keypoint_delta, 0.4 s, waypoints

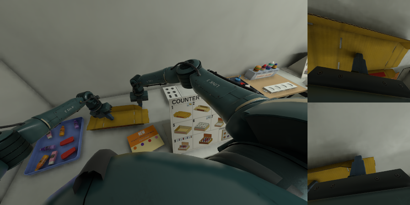R -93 547 475, 1 100 0, 99 0 12, 0. L -275 557 381, 33 94 6, 93 -33 13, 0. Base. Head -24 47. Camera 572, 0 73 68, 100 0 0

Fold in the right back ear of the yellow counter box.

R447500453499500498499500498 L500510500500500500500500500 B500500500 E501500
